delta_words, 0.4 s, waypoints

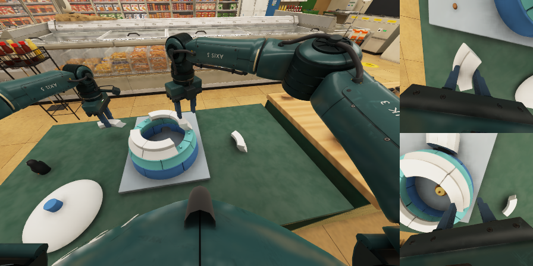R -51 304 405, 0 100 1, 81 0 59, 49. L -404 392 451, 0 100 0, 13 0 -99, 32. Base. Head 0 46. Camera 481, 0 72 70, 100 0 0

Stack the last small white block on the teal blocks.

R right 110 down 29 near 2 cw 11 open 5 L right 71 up 69 near 26 ccw 25 close 32 B500500500
